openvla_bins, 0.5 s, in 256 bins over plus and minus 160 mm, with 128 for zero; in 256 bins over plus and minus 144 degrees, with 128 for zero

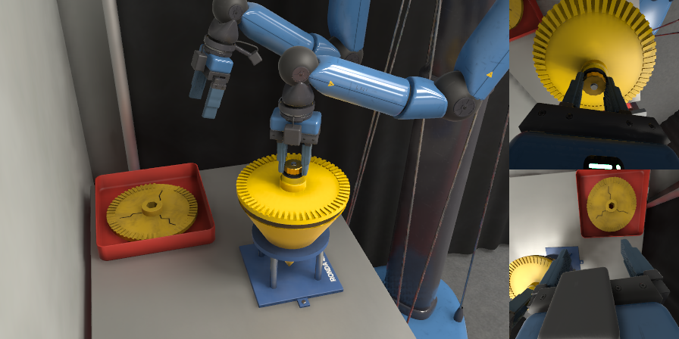R -119 -153 1259, -30 85 44, -37 -52 77, 94. L 81 -7 1152, 0 83 56, 97 13 -19, 38. Base. Camera 941, 0 -83 -56

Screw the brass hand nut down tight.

128 128 128 128 128 128 254 128 128 128 128 172 157 0 128 128 128
